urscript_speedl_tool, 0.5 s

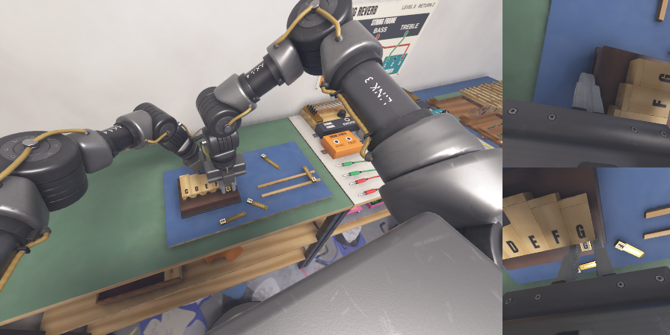R -74 528 370, 0 100 -1, 95 0 32, 23. L -137 557 475, 45 88 15, 32 0 -95, 0. Base. Camera 604, 0 76 65, 100 0 0

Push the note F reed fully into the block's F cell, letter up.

speedl(in_tool([-0.016, 0.024, -0.051, -0.01, 0.10, 0.82]), a=5) # right
rq_move(193) # right
speedl(in_tool([-0.016, 0.001, -0.010, 0.00, 0.00, 0.00]), a=5) # left
rq_move(255) # left
set_base([0.000, 0.000, 0.000])
